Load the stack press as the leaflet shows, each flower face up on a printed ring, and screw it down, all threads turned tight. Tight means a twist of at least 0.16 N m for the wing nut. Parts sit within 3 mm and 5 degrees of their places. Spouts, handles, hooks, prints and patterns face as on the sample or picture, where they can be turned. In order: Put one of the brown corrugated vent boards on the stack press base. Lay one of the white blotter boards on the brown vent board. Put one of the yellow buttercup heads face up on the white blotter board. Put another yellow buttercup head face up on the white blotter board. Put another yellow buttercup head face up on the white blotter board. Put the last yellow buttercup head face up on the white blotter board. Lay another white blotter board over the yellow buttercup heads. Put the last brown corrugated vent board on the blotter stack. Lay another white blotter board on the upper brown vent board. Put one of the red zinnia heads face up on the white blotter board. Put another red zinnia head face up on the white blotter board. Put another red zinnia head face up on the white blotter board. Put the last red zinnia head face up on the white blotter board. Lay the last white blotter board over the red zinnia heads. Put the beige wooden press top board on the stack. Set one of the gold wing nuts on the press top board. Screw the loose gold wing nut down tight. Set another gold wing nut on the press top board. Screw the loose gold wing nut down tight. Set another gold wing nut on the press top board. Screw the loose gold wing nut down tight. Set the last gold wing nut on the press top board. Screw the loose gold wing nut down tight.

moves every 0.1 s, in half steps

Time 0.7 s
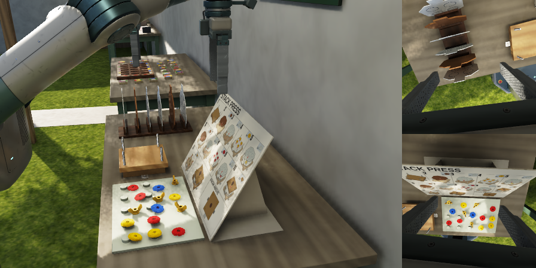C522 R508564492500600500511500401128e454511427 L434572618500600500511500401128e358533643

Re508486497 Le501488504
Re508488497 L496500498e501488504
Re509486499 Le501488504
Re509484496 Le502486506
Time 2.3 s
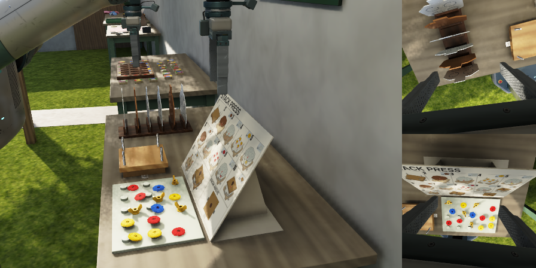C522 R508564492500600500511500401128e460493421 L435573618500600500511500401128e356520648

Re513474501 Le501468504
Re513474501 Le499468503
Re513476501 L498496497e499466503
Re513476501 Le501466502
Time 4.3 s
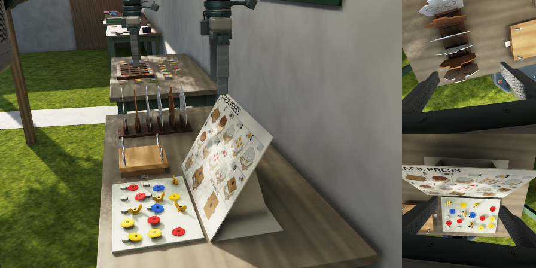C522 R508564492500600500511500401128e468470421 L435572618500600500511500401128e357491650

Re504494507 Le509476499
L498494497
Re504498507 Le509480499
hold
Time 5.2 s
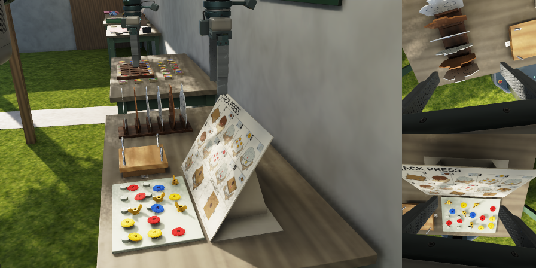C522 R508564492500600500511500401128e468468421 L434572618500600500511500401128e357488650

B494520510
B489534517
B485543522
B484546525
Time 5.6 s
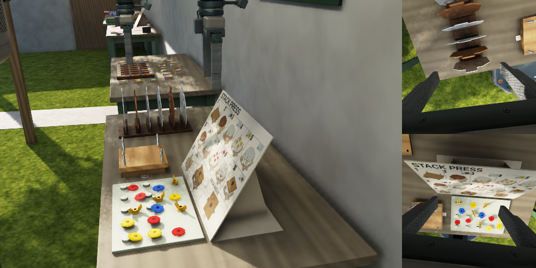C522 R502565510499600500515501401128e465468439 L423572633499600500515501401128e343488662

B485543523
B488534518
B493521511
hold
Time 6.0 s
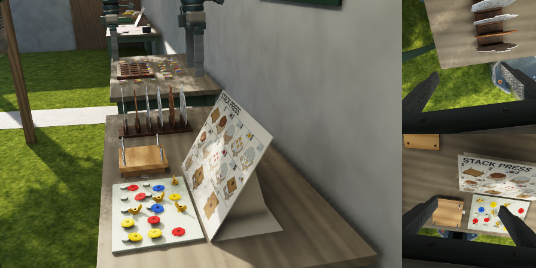C522 R491564537500600499521499402128e461468460 L406573654500600499521499402128e328487676

hold
hold
hold
hold
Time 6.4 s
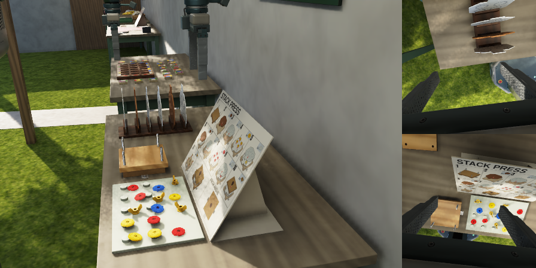C522 R494565532499600500520500402128e461469459 L409572651499600500520500402128e328488676

hold
hold
hold
hold
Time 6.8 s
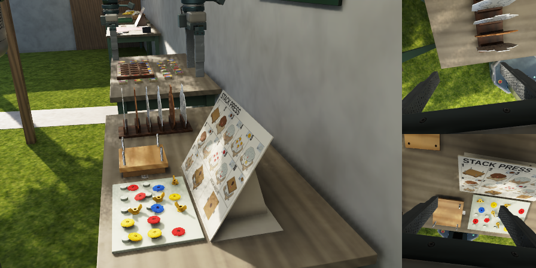C522 R492564536500600499521500402128e461468460 L407573653500600499521499402128e327488676

hold
hold
hold
R487504492 L501504494
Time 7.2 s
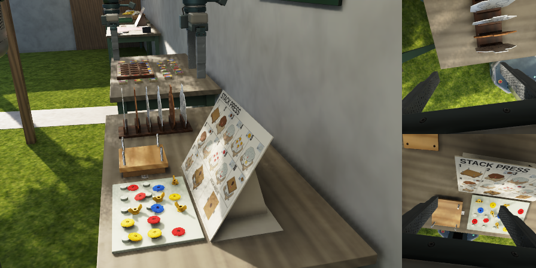C522 R493564534500600500520500402128e461468460 L408572652500600500521500402128e327488676

R477516479500500500460 L511512483501500497460
R462534461500500500460 L524526467501500497460e548484499
R445550446500500500460 L535538452501500494460e558494500
R432560437500500500460 L542548443501500494464e569500499
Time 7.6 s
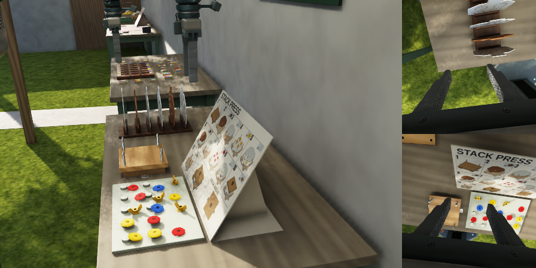C522 R487569530500600500521500402073e461469455 L411576648501600500521500402073e333486676

R424564433500500500467 L545552441503500493500e575508498
R421566432 L547556440502500492500e579514496
R420566431 L548556442e582526493
R420566431e506544441 L548554442500500493500e575534491
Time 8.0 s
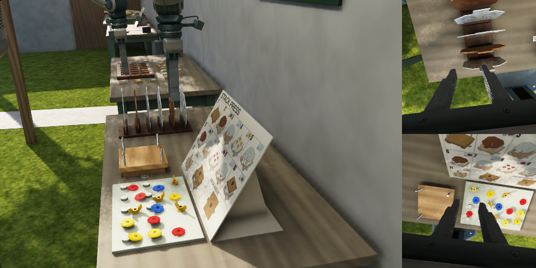C522 R476580520501600500521499402040e461470446 L418585640504600502521501402052e346488676

R420568431e506554436 L545550446500500493500e569540492
R421570428e505572432 L535540455500500493500e552534492
R422566430e502570438 L524524467
R421564432 L511512481
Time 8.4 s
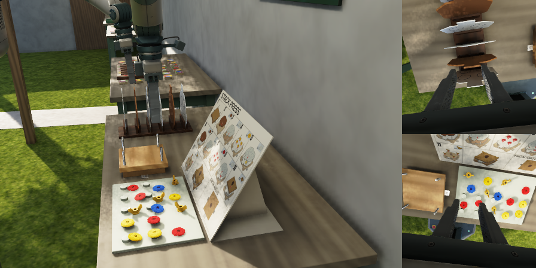C522 R461593506500600500521500402040e462480435 L426594631508600502521500402052e356494674

R426560439e497568442
R441548451e495568446
R459534465
R479518480
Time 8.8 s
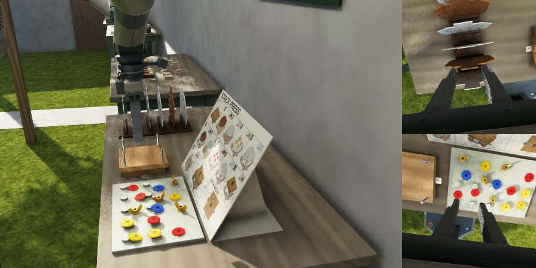C522 R450602498500600500521500402040e461491426 L427595630508600501521500402052e357494674

R491508489
hold
hold
hold
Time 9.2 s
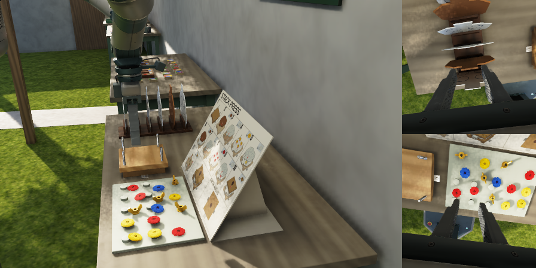C522 R449604497500600500521500402040e461492425 L427595630508600501521500402052e357494674

hold
hold
R498498497 L498496497
R497496495 L497494495
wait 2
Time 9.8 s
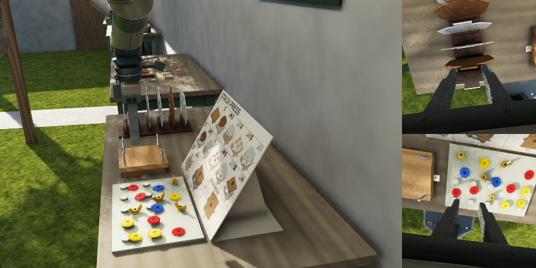C522 R449603496500600499521499402040e461492424 L427594629508600501521500402052e357494674

hold
L501502497501500504500
L502506499499500510500
L503514498496500519500
L504518499494500528500
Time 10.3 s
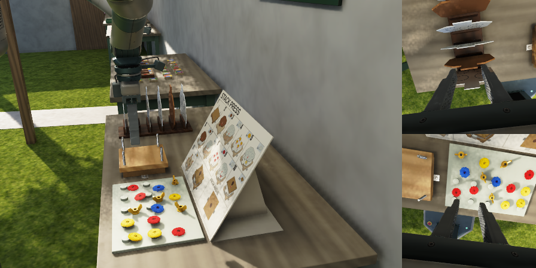C522 R449603496500600499521499402040e461492424 L427596630503600501521500402052e361494673

L506522498493500536500
L509524499492500539500
L508524497493500536500
L506528498494500531500
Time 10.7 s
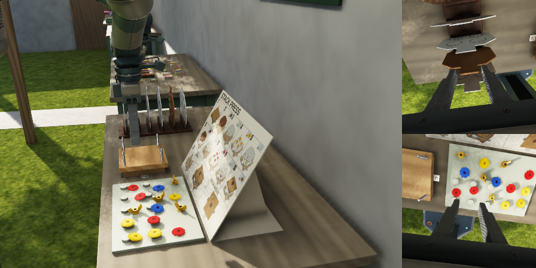C522 R449603496500600499521499402040e461492424 L429600630484599497521500402052e374495668

L502530499496500519500
L499532498498500511500
L496526498
L498518497
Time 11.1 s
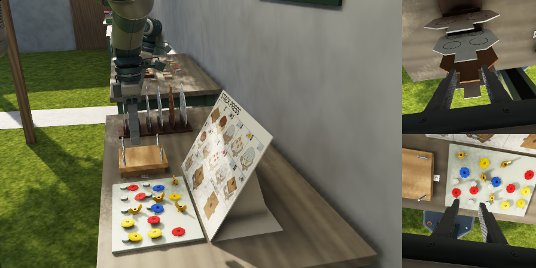C522 R449603496500600499521499402040e461492424 L429605630472596494521500402052e381499665

L499508498
hold
L499500498500500500500
hold
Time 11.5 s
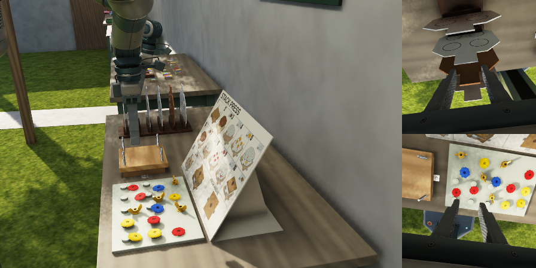C522 R449603496500600499521499402040e461492424 L429607630472596494521500402052e381499665

hold
L498496497500500500493
hold
L499496498500500500493
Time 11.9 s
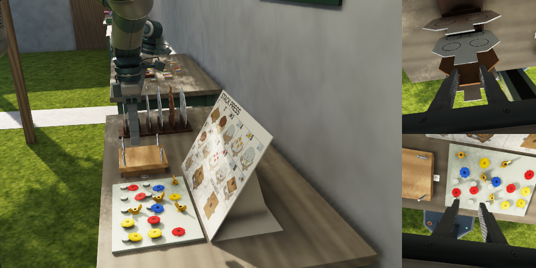C522 R449603496500600499521499402040e461492424 L429607630472596494521500402045e381499665

hold
L499498498500500500493
hold
hold
Re501500502 L498490497e508492497
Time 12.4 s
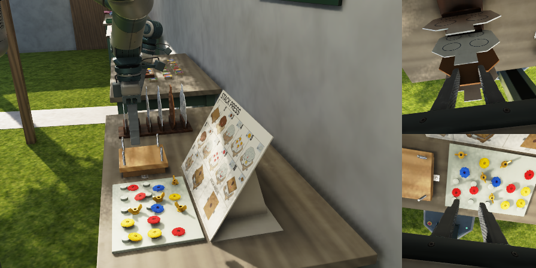C522 R449603496500600499521499402040e461492424 L429607630472596494521500402039e381499665

L498480494
L501464480502500499500
L504450463501500497500
L505446439503500491500
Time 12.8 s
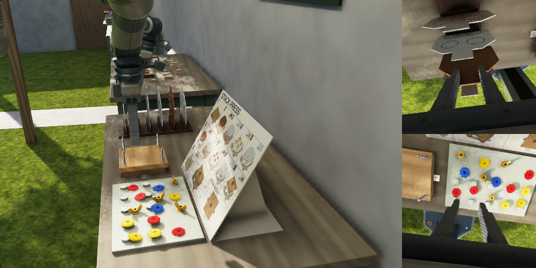C522 R449603496500600499521499402040e461492425 L430603627472596494521500402039e382496665

L503452421503500483500
L498470410506500472500e502476499
L493484406507500464500e498484501
L488496407508500461500
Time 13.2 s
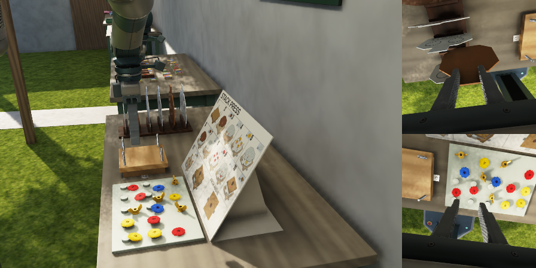C522 R449603496500600499521500402040e461492425 L430597613486599498521501402039e381492665

L488502410507500460500
R499500498 L490506413507500460500
L496506414507500457500
L508508418507500457500
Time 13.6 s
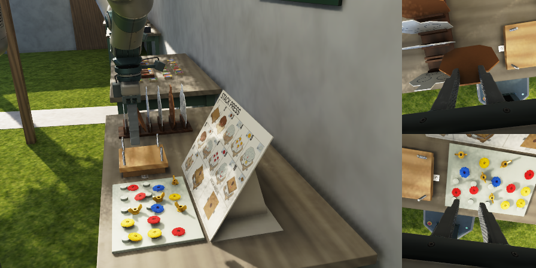C522 R449603496500600499521499402040e461492425 L429598598511599503521501402039e384495664

L521510423507500457500e554548466
L534512429507500457500
L542516433509500456500
L544522432509500456500
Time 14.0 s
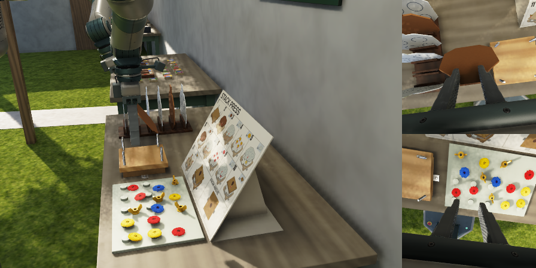C522 R449603496500600500521500402040e461492424 L434600586536593508521500402039e394505657

L537528430509500456500e565596432
L526530427509500456500e562606420
L511532426511500455500e555618413
L496532426511500455500e544624408
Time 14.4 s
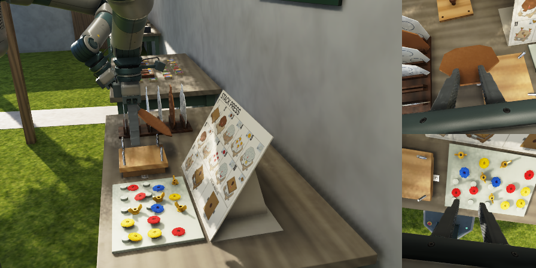C522 R449603496500600499521499402040e461492425 L439606574558580513521501402039e404523644

L486532425509502456500e528630405
L477532426509502456500e499642409
L469532429509500456500e471654416
L461532430509500456500e446658418
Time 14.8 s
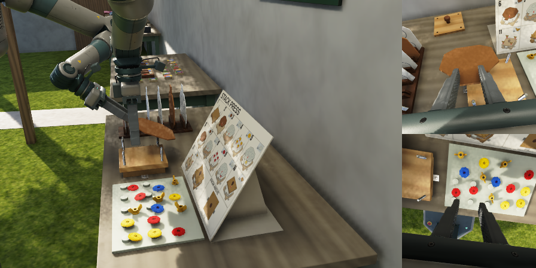C522 R449603496500600500521500402040e461492425 L437611563575564516521501402039e406548628

L453534430509500456500e426652422
L451534430508500458500e405644429
L450532435507500460500e394628438
L457524447507502467500e402598455
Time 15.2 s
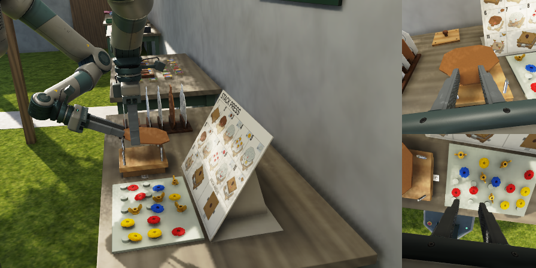C522 R449603496500600500521500402040e461492424 L429617551588542520522500402039e391574615

L468516463505502475500e425566471
L482508481e455534487
hold
hold
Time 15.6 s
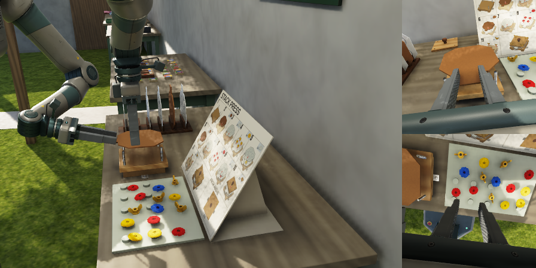C522 R449603496500600500521500402040e461492424 L424620544593529520521500402039e381582611

hold
hold
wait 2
L498500501
L498500504
